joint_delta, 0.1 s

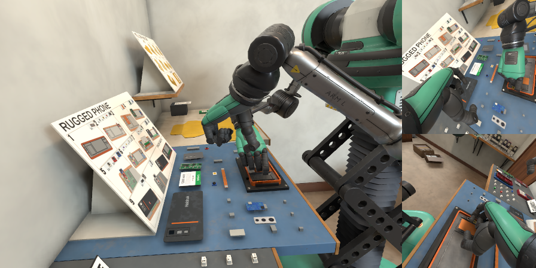R joints 29 12 -44 98 57 -85 -35, 346 71 31, -19 -2 -98, -1 100 -2, 11, tips 18 28 106, 17 65 108, 6 43 67, -10 42 60, -21 40 54. L joints 21 32 -1 116 61 -95 -12, 446 202 167, -11 -11 -99, -75 66 1, 36, tips 15 -12 112, 15 -82 113, 7 -44 75, -10 -40 66, -21 -39 60. Torso joints 286. Base. Camera 500 627 349, 2 -95 -32, -100 0 -8

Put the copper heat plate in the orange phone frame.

R512503478488512517503497t500501499i500497499m500500500r500499499l500500500 L500500500500500500500501t500500500i500500500m500500500r500500500l500500500 B500500500
